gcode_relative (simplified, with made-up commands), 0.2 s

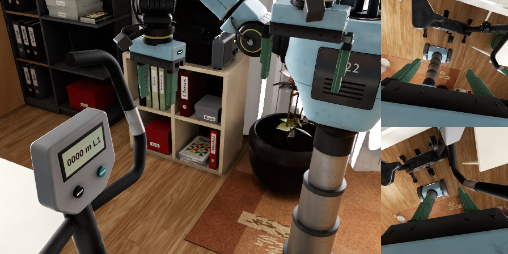R 339 -355 345, 5 -1 -100, -10 -100 0, 62. L 352 -59 450, 0 0 -100, 0 -100 0, 110. Camera 969 48 702, -77 -39 -51, -46 89 0

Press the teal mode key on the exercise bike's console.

T1 G91 G1 X13.3 Y3.1 Z-3.7 A0.1 B-3.5 C-7.6 S21.6
